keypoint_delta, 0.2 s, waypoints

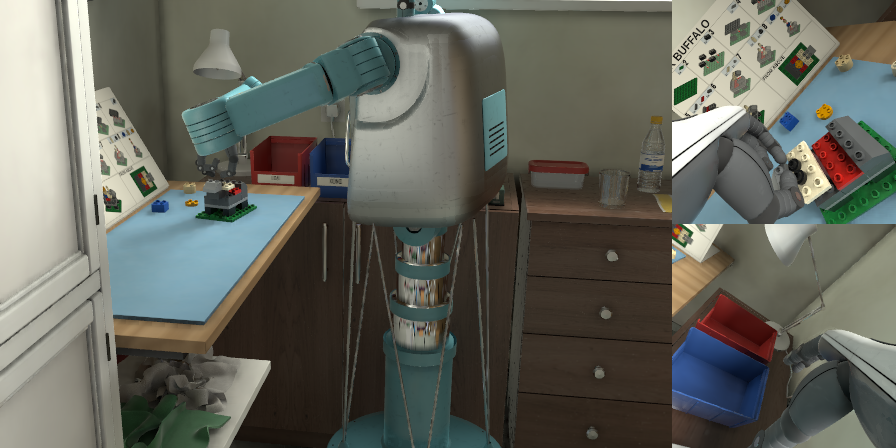R 134 273 2336, 0 100 0, -90 0 43, 96, tips 15 -12 123, 21 106 124, 4 106 125. L -269 455 1825, 0 100 0, 95 0 -32, 4, tips 17 -33 107, 18 -61 108, 6 -44 74. Base. Camera 557, 0 29 96, 100 0 0

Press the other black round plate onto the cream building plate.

R500500500 L501510500504499497495499501t500500500i500500500m500500500 B500500500
